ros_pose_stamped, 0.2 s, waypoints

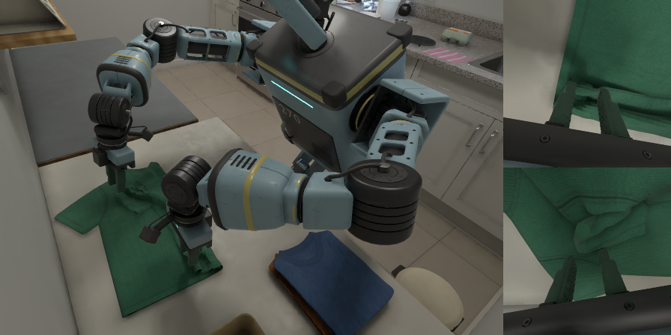R 634 -122 57, 16 5 -99, -25 97 1, 30. L 566 169 54, 7 0 -100, -1 -100 0, 29. Base. Camera 697 536 626, -47 -61 -65, -82 57 6
right_pose: {position: {x: 0.6339, y: -0.1224, z: 0.0566}, orientation: {x: -0.127, y: 0.988, z: 0.017, w: 0.085}}
right_gripper: {position: 0.0302}
left_pose: {position: {x: 0.5656, y: 0.1693, z: 0.0544}, orientation: {x: 0.999, y: -0.003, z: 0.034, w: 0.001}}
left_gripper: {position: 0.0291}
base: {forward: 0.0000, left: 0.0000, turn_left: 0.000}

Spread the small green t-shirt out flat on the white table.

right_pose: {position: {x: 0.6560, y: -0.1254, z: 0.0566}, orientation: {x: -0.161, y: 0.981, z: 0.023, w: 0.110}}
right_gripper: {position: 0.0293}
left_pose: {position: {x: 0.5865, y: 0.1732, z: 0.0594}, orientation: {x: 0.999, y: -0.003, z: 0.048, w: -0.001}}
base: {forward: 0.0003, left: 0.0000, turn_left: 0.000}
